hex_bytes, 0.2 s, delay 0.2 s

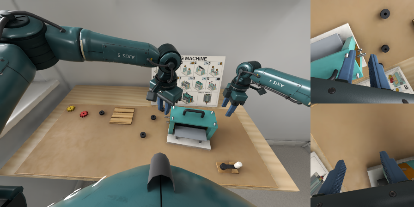R 359 434 393, -2 99 -10, -18 -10 -98, 62. L 34 344 313, 0 100 1, -71 -1 71, 24. Base. Camera 540, 0 71 71, 100 0 0

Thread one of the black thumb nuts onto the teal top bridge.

8008008008008008006FC8A88FA9E57FB7FF434C63800800800
